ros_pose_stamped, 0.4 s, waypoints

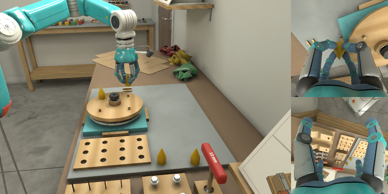R 404 -111 321, 0 0 -100, 0 100 0, 126, tips 0 -73 123, 72 0 123, 0 72 123, -72 0 123. L 352 502 107, 1 1 -100, 83 -56 0, 19, tips 0 16 122, 17 0 122, 0 -16 122, -16 0 121. Base. Camera 732 -188 425, -37 82 -45, 92 40 -2
right_pose: {position: {x: 0.4040, y: -0.1105, z: 0.3211}, orientation: {x: 0.000, y: -1.000, z: 0.000, w: 0.001}}
right_gripper: {position: 0.1261}
right_thumb: {thumb_x: 0.0000, thumb_y: -0.0726, thumb_z: 0.1232}
right_index: {index_x: 0.0724, index_y: 0.0000, index_z: 0.1233}
right_middle: {middle_x: 0.0000, middle_y: 0.0724, middle_z: 0.1233}
right_ring: {ring_x: -0.0724, ring_y: 0.0000, ring_z: 0.1233}
left_pose: {position: {x: 0.3517, y: 0.5018, z: 0.1067}, orientation: {x: -0.882, y: -0.470, z: -0.005, w: 0.001}}
left_gripper: {position: 0.0185}
left_thumb: {thumb_x: 0.0000, thumb_y: 0.0158, thumb_z: 0.1224}
left_index: {index_x: 0.0166, index_y: 0.0000, index_z: 0.1218}
left_middle: {middle_x: 0.0000, middle_y: -0.0162, middle_z: 0.1224}
left_ring: {ring_x: -0.0158, ring_y: 0.0000, ring_z: 0.1213}
base: {forward: 0.0000, left: 0.0000, turn_left: 0.000}

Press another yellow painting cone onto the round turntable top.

right_pose: {position: {x: 0.4045, y: -0.1104, z: 0.3209}, orientation: {x: 0.000, y: -1.000, z: 0.000, w: 0.000}}
left_pose: {position: {x: 0.3780, y: 0.4480, z: 0.1312}, orientation: {x: -0.903, y: -0.429, z: -0.004, w: 0.000}}
left_gripper: {position: 0.0039}
left_thumb: {thumb_x: 0.0000, thumb_y: 0.0108, thumb_z: 0.1204}
left_index: {index_x: 0.0106, index_y: 0.0000, index_z: 0.1197}
left_middle: {middle_x: 0.0000, middle_y: -0.0082, middle_z: 0.1194}
left_ring: {ring_x: -0.0108, ring_y: 0.0000, ring_z: 0.1193}
